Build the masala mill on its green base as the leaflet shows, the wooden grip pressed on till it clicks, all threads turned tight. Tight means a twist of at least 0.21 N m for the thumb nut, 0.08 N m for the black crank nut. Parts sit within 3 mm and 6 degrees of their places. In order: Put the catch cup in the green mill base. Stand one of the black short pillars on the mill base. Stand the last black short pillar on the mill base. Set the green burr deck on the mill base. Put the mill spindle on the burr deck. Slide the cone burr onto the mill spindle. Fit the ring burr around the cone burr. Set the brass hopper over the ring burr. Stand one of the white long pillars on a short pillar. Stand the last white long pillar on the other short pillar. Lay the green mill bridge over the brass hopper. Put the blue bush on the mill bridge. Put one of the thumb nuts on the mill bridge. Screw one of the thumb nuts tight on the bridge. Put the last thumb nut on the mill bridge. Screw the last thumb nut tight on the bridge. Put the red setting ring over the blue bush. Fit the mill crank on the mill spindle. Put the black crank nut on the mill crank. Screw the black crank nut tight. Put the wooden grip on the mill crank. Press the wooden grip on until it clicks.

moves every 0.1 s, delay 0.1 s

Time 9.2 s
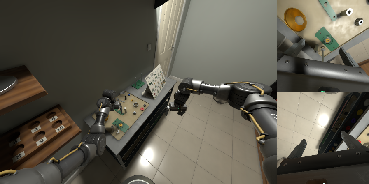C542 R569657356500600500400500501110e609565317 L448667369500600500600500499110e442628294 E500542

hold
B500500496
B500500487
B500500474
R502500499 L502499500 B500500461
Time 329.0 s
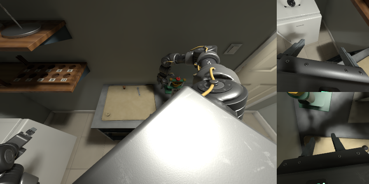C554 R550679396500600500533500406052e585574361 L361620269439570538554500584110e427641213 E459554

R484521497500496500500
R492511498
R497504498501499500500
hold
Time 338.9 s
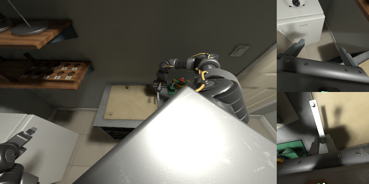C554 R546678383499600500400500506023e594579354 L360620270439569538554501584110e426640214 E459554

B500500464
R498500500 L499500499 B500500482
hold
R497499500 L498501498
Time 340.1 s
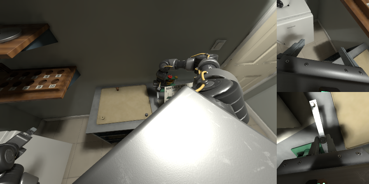C554 R545678384500600500400500506023e591579356 L361620269439570538554500584110e427641213 E459554

R501472501500498500500
R502462502500494500500
R505453506500487500500
R508448510500479500500
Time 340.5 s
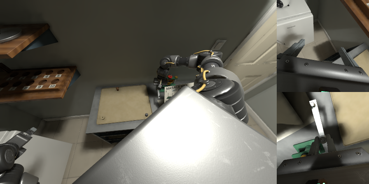C554 R546666384499600500400499501023e595572356 L360620269439569538554500584110e427641213 E459554

R511450514499471500500e509472501
R513457517499467500500e506472502
R514465519500465500500e504474502
R514470519500464499500e502481501
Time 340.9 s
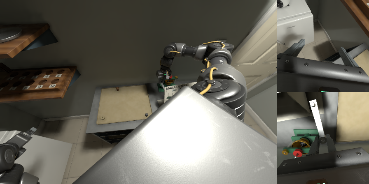C554 R550648390499600500407499462023e598561357 L361620269439570538554500584110e427640213 E459554

R515475520500463499500e499484503
R516480520500463499500e499486502
R517486522500463500500e499489501
R518492523500463500500e496491504
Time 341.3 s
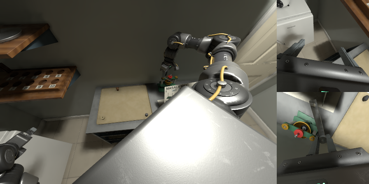C554 R556638398500600500437500422023e598555358 L361620269439570538554500584110e427640213 E459554

R519500525500464500500e494494503
R520506527501464500500e492495505
R519513525501466500500e490499506
R517517522501471499500
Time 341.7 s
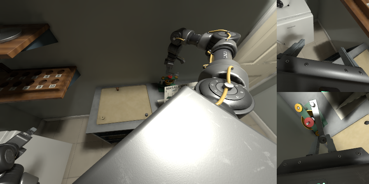C554 R564639408499600499482499402023e594554360 L360620269439570538554500584110e427641213 E459554

R511517514501481499500
R504515506500491500500
R501509501
hold
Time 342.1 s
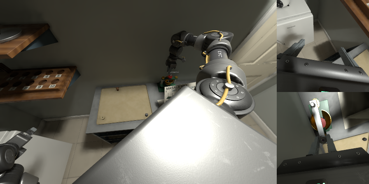C554 R568646413500600499504499400023e591556361 L361620269439570538554500584110e427641213 E459554

hold
hold
hold
R503500500
R506500500
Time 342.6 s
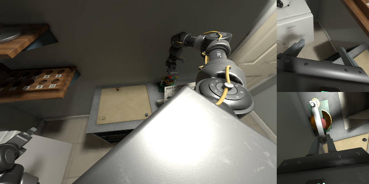C554 R568646413500600499504500400023e591556361 L361620269439570538554500584110e427641213 E459554

R512501500501500500500
R517501500
R519502500
R516503501
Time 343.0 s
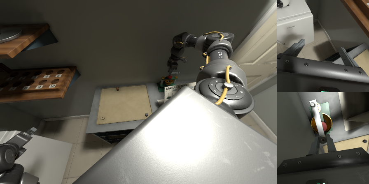C554 R573646413500600500504500400023e594556360 L361620269439570538554500584110e427641213 E459554

R509507501500500499500
R503510500
R500510500
R500507500
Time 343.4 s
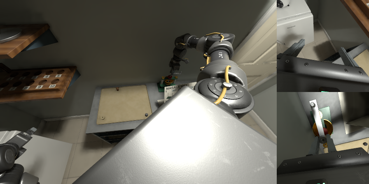C554 R576650413501600500504500400023e593557360 L361620269439570538554500584110e427641213 E459554

hold
R500501499
hold
hold
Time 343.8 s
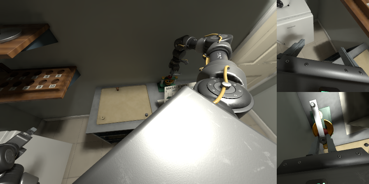C554 R576651413500600500504500400023e593558360 L360620269439570538554500584110e427641213 E459554

hold
R500503500
R500506500
R500511500
R500513500
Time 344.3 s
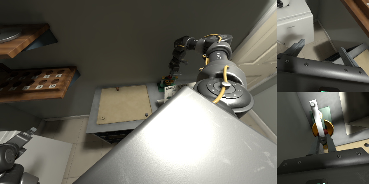C554 R576653413500600500504500400023e593559360 L361620269439570538554500584110e427641213 E459554

R500512500
R500508499
R499504499
hold
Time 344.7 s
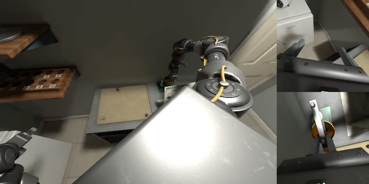C554 R577657413501600500504500400023e592560361 L361620269439570538554500584110e427641213 E459554

hold
hold
R500500500500500500513
hold
hold
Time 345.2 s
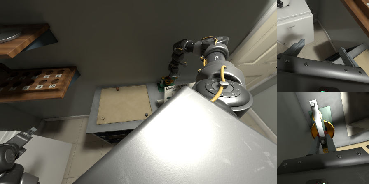C554 R576657413500600500504500400023e592560361 L361620269439570538554500584110e427641213 E459554

hold
R500499500
R500493500
R499485499
